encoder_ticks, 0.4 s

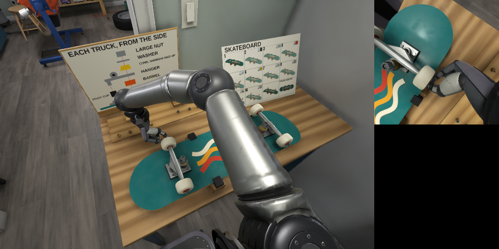R joints 107 11 46 72 -58 -84 -28, 469 -105 105, -36 -79 -50, 1 53 -85, 2, tips 13 28 104, 13 48 105, 6 38 52, -9 36 47. Torso joints 790. Base. Head -25 52. Camera 120 -32 636, 56 -26 -79, -42 -91 0
3271,2172,2571,2872,1389,1088,1732,2,13,28,104,13,48,105,6,38,52,-9,36,47,790,0,0,2048,1764,2639

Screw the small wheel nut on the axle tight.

3263,2125,2550,2846,1376,1055,1761,0,15,46,97,17,30,97,6,38,52,-9,36,47,790,0,0,2048,1765,2638
